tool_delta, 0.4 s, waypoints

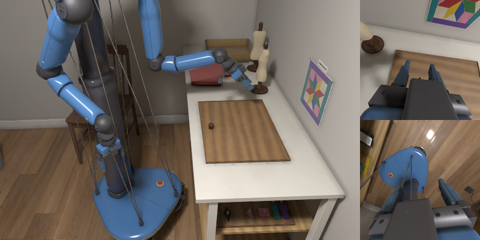R -332 912 946, 0 100 0, -70 0 -71, 94. L 334 705 1280, 70 71 -2, -2 0 -100, 49. Base. Camera 1683, -1 58 81, 100 3 0

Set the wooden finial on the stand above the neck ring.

R500500500 L385587467482500519500 B500500500
